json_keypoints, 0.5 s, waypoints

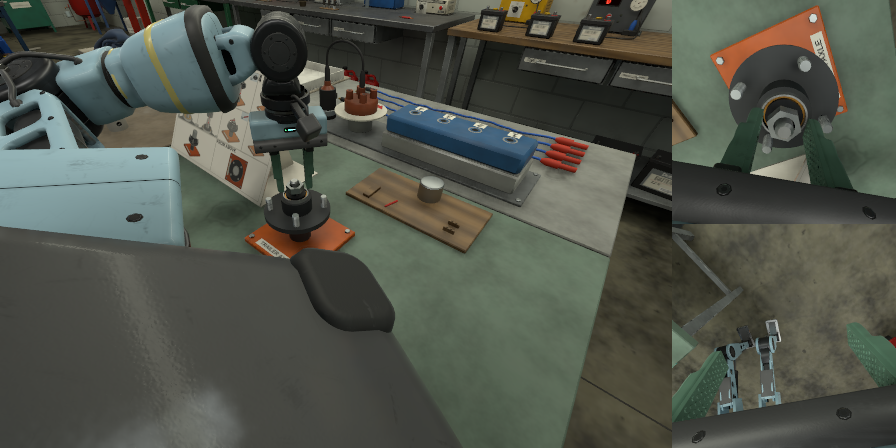R 444 -297 315, 0 0 -100, 0 -100 0, 110. L 270 513 139, 0 0 -100, -99 16 0, 38. Base. Head 67 42. Camera 166 77 437, 29 69 -67, 92 -39 0
{"right": {"points": [443.9, -296.9, 434.8, 443.9, -231.9, 314.8, 443.9, -361.9, 314.8]}, "left": {"points": [270.6, 512.9, 259.1, 241.6, 517.3, 139.2, 298.9, 508.0, 139.0]}, "base": [0.0, 0.0, 0.000], "head": [1.173, 0.731]}

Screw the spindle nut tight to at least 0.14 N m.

{"right": {"points": [443.7, -296.1, 435.2, 443.8, -231.2, 315.2, 443.8, -361.2, 315.2]}, "left": {"points": [271.4, 513.8, 258.5, 253.1, 490.0, 138.8, 288.0, 536.4, 138.3]}}
